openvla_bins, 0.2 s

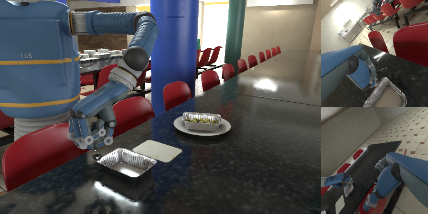R -649 -40 796, 88 43 20, -3 47 -88, 154, tips 26 -17 196, 37 167 199, 7 168 200, -22 168 194. L -209 132 766, 1 99 17, 85 -10 52, 0, tips 30 -63 176, 34 -86 178, 11 -70 109, -18 -66 97. Camera 1228, 0 -95 -31

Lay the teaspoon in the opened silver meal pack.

128 128 128 128 128 128 255 128 128 128 128 128 128 128 128 128 128 128 128 148 120 145 128 119 124 0 128 127 128 128 129 128 128 127 126 128 127 126
